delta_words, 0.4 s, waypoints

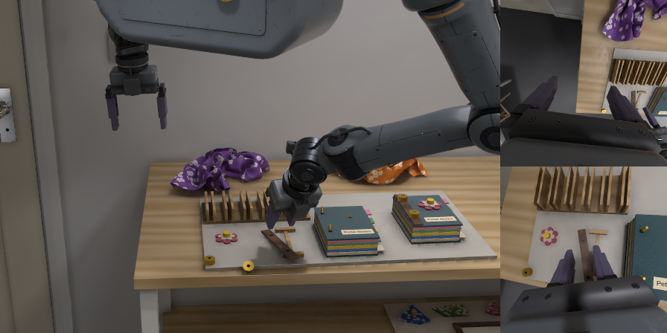R 68 658 1336, -23 83 52, 93 3 37, 36. L -236 505 1491, 5 100 5, 100 -5 -1, 94. Base. Camera 731, 0 38 93, 100 -1 0

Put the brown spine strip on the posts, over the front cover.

R left 3 down 39 away 1 tipright 1 L right 0 tipaway 0 B500500500
